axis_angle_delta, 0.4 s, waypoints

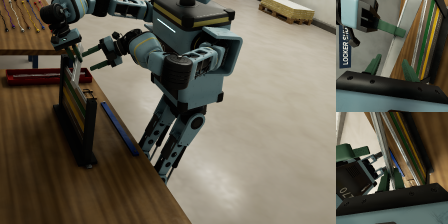R 495 -18 356, -48 18 -86, 81 -28 -51, 13. L 473 65 388, 79 -28 -54, -54 9 -84, 58. Base. Camera 889 1297 946, -49 -72 -49, -87 46 20

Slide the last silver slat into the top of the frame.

right position: 0.0 0.0 0.0; rotation: -0.24 -0.78 0.57 9.1; gripper: 0.0
left position: -0.2 4.0 2.1; rotation: -0.48 0.66 0.58 31.8
base: 0.0 0.0 0.0
